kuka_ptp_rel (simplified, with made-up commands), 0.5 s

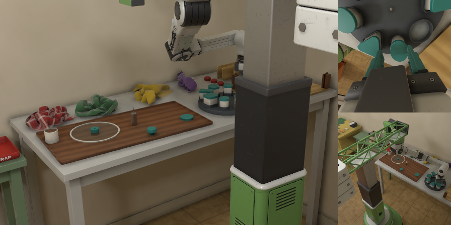R joints 14 54 79 82 -53 -94 -138, 570 -441 103, 0 0 -100, 72 -69 0, 56. Torso joints 577. Base. Camera -1069 923 810, 80 -47 -37, -51 -86 -3

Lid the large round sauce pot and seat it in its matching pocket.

PTP_REL {A1 -20.95, A2 -1.25, A3 10.58, A4 18.72, A5 -0.57, A6 -2.92, A7 5.37}
GRIP(72.2)
